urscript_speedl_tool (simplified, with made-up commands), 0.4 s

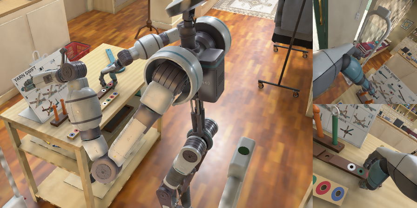R -309 1158 1723, -5 99 -10, -89 0 45, 56, tips 21 20 153, 30 96 155, 6 96 154. L -533 799 1227, -40 57 72, 84 -10 54, 119, tips 21 14 152, 30 -130 154, 6 -130 154. Base. Camera 1182, 1 61 80, 100 -1 0

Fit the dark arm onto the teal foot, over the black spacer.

right: speedl(in_tool([0.125, 0.000, 0.014, 0.00, 0.00, 0.00]), a=5)
right: rq_move(134)
right: set_thumb([0.000, 0.000, 0.000])
right: set_index([0.000, 0.000, 0.000])
right: set_middle([0.000, 0.000, 0.000])
left: speedl(in_tool([0.000, 0.000, 0.000, 0.00, 0.00, 0.00]), a=5)
left: rq_move(0)
left: set_thumb([0.000, 0.000, 0.000])
left: set_index([0.000, 0.000, 0.000])
left: set_middle([0.000, 0.000, 0.000])
set_base([0.000, 0.000, 0.000])
